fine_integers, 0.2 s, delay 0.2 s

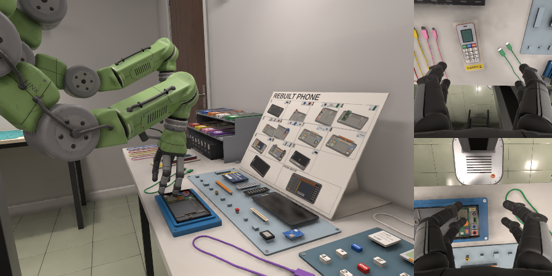R 338 -4 47, -24 6 -97, 1 100 6, 72, tips 18 -44 146, 18 44 146, -18 44 146, -18 -42 149. L 433 290 172, 0 0 -100, 0 -100 0, 126, tips 18 74 147, 18 -74 147, -18 -74 147, -18 74 147. Base. Camera 207 -693 303, 34 92 -19, 93 -36 -5
33806,-380,4663,20,-28992,-858,7230,1842,-4407,14650,1842,4423,14637,-1842,4441,14647,-1842,-4231,14887,43305,28978,17217,-31413,13,34,12610,1842,7399,14658,1842,-7407,14654,-1842,-7407,14654,-1842,7407,14654,0,0,0

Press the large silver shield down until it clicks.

32518,-411,4177,5,-28989,-909,7195,1842,-4414,14646,1842,4407,14658,-1842,4431,14655,-1842,-4417,14724,43140,28958,17292,-31411,11,-4,12610,1842,7401,14657,1842,-7409,14653,-1842,-7409,14653,-1842,7409,14653,-4,-4,-1
